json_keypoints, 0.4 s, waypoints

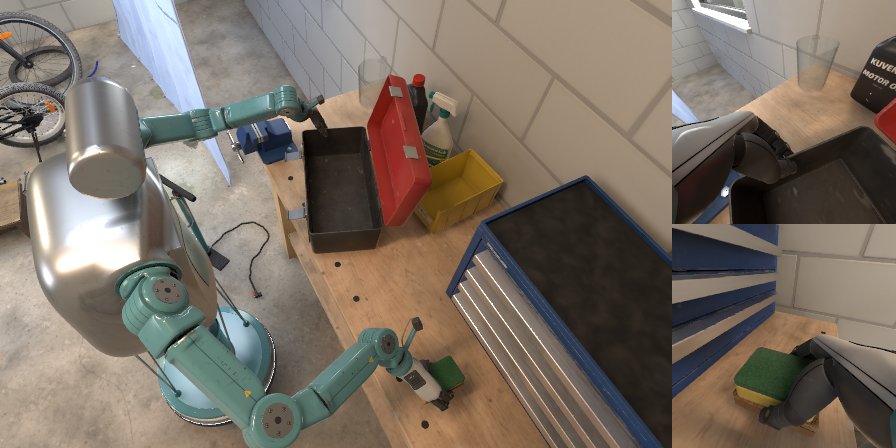R 551 -547 938, 57 -1 -82, -1 -100 0, 57, tips 15 8 124, 21 79 125, 4 80 125. L 633 275 985, 38 -42 -82, -33 -89 31, 0, tips 15 -40 124, 21 -53 125, 4 -56 125. Camera 215 -677 2027, 24 49 -84, 90 -43 0
{"right": {"points": [482.4, -545.7, 1036.3, 551.9, -508.4, 938.0, 550.8, -585.1, 938.1], "thumb": [14.9, 7.8, 124.5], "index": [21.4, 79.1, 125.2], "middle": [4.0, 79.9, 125.2]}, "left": {"points": [588.0, 325.5, 1083.7, 630.1, 265.9, 987.9, 636.7, 283.8, 981.8], "thumb": [14.8, -39.6, 124.3], "index": [20.5, -53.2, 125.1], "middle": [3.7, -55.9, 125.4]}}

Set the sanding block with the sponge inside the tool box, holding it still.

{"right": {"points": [491.6, -443.8, 1099.8, 544.1, -388.8, 1001.9, 567.7, -446.2, 1002.0], "thumb": [16.0, 27.9, 122.6], "index": [21.0, 65.7, 123.4], "middle": [4.1, 72.4, 123.4]}, "left": {"points": [587.9, 325.8, 1083.6, 630.0, 266.0, 987.9, 636.6, 283.8, 981.7], "thumb": [17.1, -56.9, 117.4], "index": [20.2, -43.9, 121.2], "middle": [4.2, -49.5, 122.3]}}
